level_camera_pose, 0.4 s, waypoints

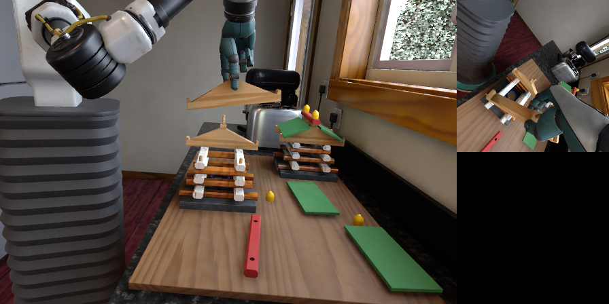R 13 43 677, 15 98 -15, -13 17 98, 15, tips 15 31 124, 23 61 126, 7 61 126, -10 43 56, -22 42 51. Base. Camera 366, 2 28 96, 100 -6 0
R503511419515598485487517598015t500500500i500500500m500500500r500500500l500500500 B500500500

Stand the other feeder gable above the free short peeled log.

R500533427504597475497525597001t503522492i498489496m499488495r500499500
